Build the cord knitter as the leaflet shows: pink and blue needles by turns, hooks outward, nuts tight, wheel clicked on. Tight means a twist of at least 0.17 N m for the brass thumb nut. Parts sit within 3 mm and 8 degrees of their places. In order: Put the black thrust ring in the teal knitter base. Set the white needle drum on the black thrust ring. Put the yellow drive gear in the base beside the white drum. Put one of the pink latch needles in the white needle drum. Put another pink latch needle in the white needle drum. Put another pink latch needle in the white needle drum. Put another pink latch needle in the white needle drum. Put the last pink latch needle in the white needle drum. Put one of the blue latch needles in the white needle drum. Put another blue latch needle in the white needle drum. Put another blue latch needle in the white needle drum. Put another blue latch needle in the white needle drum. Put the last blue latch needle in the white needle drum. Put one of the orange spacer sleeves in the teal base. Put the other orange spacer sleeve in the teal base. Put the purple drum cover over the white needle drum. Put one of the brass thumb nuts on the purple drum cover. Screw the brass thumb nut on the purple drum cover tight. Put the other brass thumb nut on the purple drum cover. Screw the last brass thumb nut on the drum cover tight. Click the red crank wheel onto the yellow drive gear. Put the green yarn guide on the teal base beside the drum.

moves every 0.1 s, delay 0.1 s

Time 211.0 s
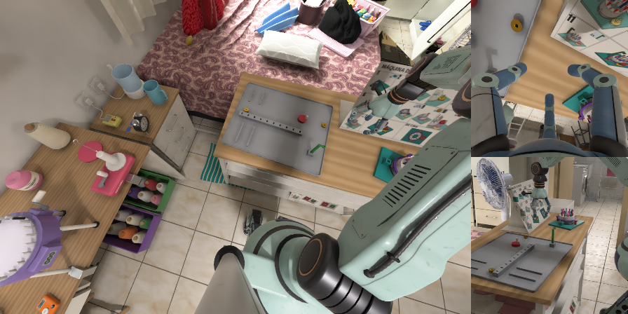C569 R627642347501600500594499467067t500453647i535520647m468518647e584536285

R461510532500497500500t500512500i489494500m505497500
R470521524501497500500t500512500i495497500m505497500
R483533514t500512500i496497500
R494540505t500502499i495497498m505497498
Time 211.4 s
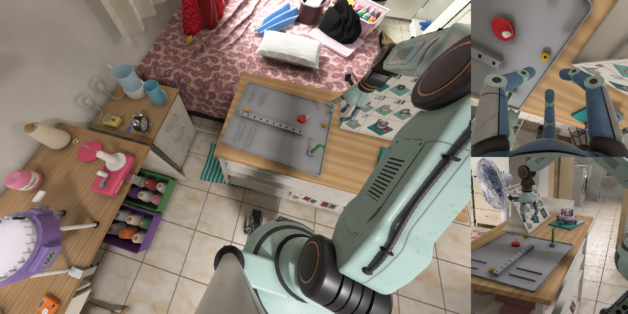C569 R610647360501600499596499472041t500467647i523513647m477513647e577540293

R499534501t500504498i491495496m508495496
R500522500t500502500i498499499m502499499
R499510499t500506499i496498499m503498499
R500503499t500505499i497498499m503498499
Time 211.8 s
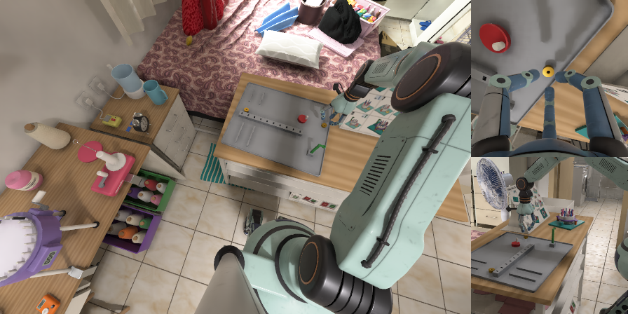C569 R608661362500600500596500472027t500474645i516509645m484509644e578548297

R500500500t500501501i504502502m496502502
Ri505503502
R500501500
R500508499
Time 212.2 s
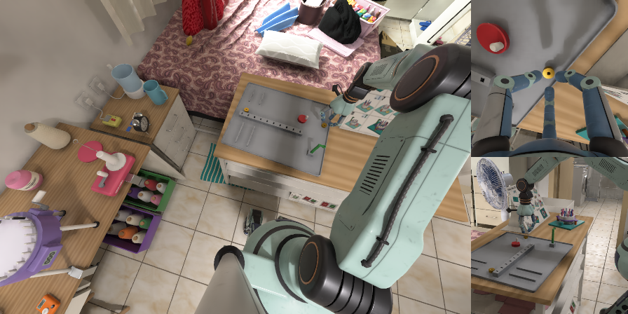C569 R608662362500600500596500472028t500477646i518510646m482511646e578548298

R500517497
R500521498
R500520499
R500511500
